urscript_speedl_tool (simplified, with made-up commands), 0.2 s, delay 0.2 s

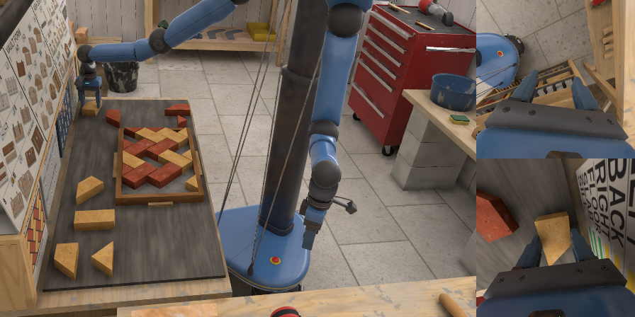R -544 921 1758, 0 100 0, -100 0 -1, 56. L 298 880 975, 0 100 0, -37 0 -93, 66. Base. Camera 971, 5 54 84, 100 -10 0

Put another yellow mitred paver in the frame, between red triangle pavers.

right: speedl(in_tool([0.005, -0.006, -0.103, 0.01, 0.00, -0.02]), a=5)
right: rq_move(151)
left: speedl(in_tool([0.000, 0.000, 0.000, 0.00, 0.00, 0.00]), a=5)
left: rq_move(75)
set_base([0.000, 0.000, 0.00])
